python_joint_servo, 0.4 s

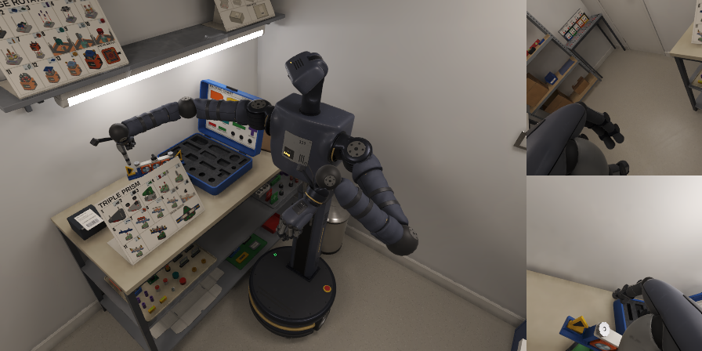R joints 80 69 -81 62 50 -105 103, 456 -688 279, -10 0 -100, -45 -89 5, 96, tips 15 -8 124, 24 102 126, 7 103 125, -10 41 66, -21 39 59. L joints 58 53 -31 133 69 -100 41, 437 201 389, -1 0 -100, -94 34 1, 21, tips 15 -29 125, 24 -65 125, 7 -65 125, -10 -41 66, -21 -39 60. Torso joints 846. Base. Camera 1040 549 1192, -61 -47 -64, -62 78 2
right.servo_j([1.404, 1.208, -1.405, 1.080, 0.871, -1.836, 1.800])
right.gripper.move(0.096)
right.move_thumb(0.015, -0.008, 0.124)
right.move_index(0.024, 0.102, 0.126)
right.move_middle(0.007, 0.103, 0.125)
right.move_ring(-0.010, 0.041, 0.066)
right.move_little(-0.021, 0.039, 0.059)
left.servo_j([1.010, 0.932, -0.544, 2.329, 1.209, -1.747, 0.718])
left.gripper.move(0.021)
left.move_thumb(0.015, -0.029, 0.125)
left.move_index(0.024, -0.065, 0.125)
left.move_middle(0.007, -0.065, 0.125)
left.move_ring(-0.010, -0.041, 0.066)
left.move_little(-0.021, -0.039, 0.060)
torso.move(0.846)
base.move(0.000, 0.000, 0.000)

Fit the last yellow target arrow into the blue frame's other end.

right.servo_j([1.487, 1.202, -1.486, 1.096, 0.899, -1.885, 1.824])
right.move_thumb(0.015, -0.012, 0.123)
right.move_index(0.024, 0.106, 0.125)
right.move_middle(0.006, 0.106, 0.125)
left.servo_j([1.020, 0.927, -0.544, 2.325, 1.213, -1.754, 0.720])
left.gripper.move(0.022)
left.move_thumb(0.015, -0.028, 0.125)
left.move_index(0.024, -0.066, 0.126)
left.move_little(-0.022, -0.039, 0.059)
torso.move(0.843)
